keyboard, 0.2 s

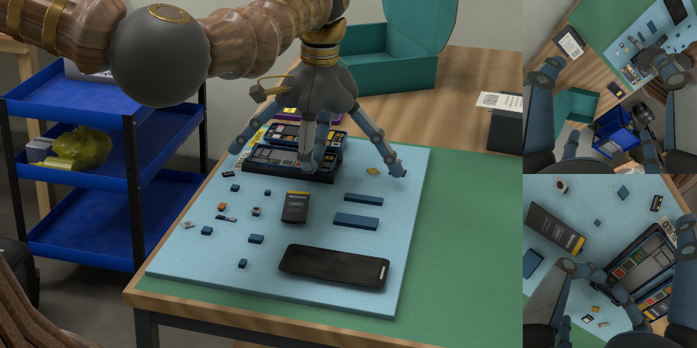R 93 597 1155, -1 100 -3, 28 3 96, 20, tips 0 -21 164, 137 0 164, 0 19 163, -136 0 165. L 232 180 1306, 0 100 0, -22 0 -98, 195, tips 0 110 179, 110 0 179, 0 -110 179, -110 0 179. Camera 629, 0 47 88, 100 -1 0

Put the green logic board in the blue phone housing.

R> a7 r2 s2 z5 index 4 0 -4 middle 0 1 0 ring -3 0 -2
